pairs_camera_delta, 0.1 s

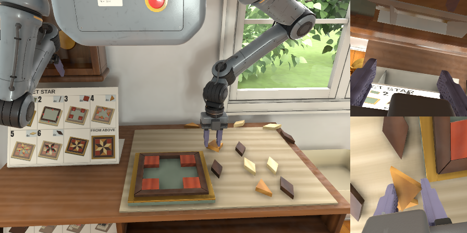R 144 101 1005, 0 90 43, -100 2 -5, 37. L -496 -174 1012, -3 51 86, 100 -2 4, 94. Base. Camera 595, 0 -91 -42

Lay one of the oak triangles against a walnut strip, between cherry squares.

R: position x=-34 y=+20 z=-43 grip=-10 | base forward=+0 left=+0 turn_left=+0.0
